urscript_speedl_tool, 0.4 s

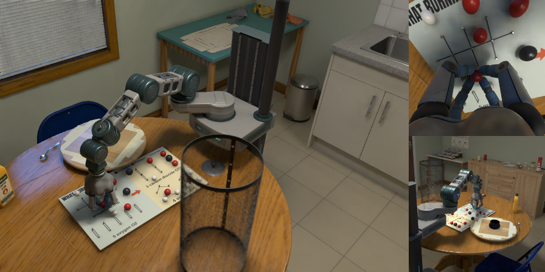R -337 1089 981, 0 100 0, 93 0 -38, 22, tips 0 -21 157, 20 0 157, 0 20 157, -21 0 157. Base. Camera 1135, 3 60 80, 100 -5 0

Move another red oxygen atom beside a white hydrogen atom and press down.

speedl(in_tool([0.075, 0.045, -0.052, -0.02, 0.01, 0.05]), a=5)
rq_move(244)
set_thumb([0.000, -0.007, 0.004])
set_index([0.010, 0.000, 0.009])
set_middle([0.000, 0.012, 0.009])
set_ring([-0.011, 0.000, 0.006])
set_base([0.000, 0.000, 0.000])
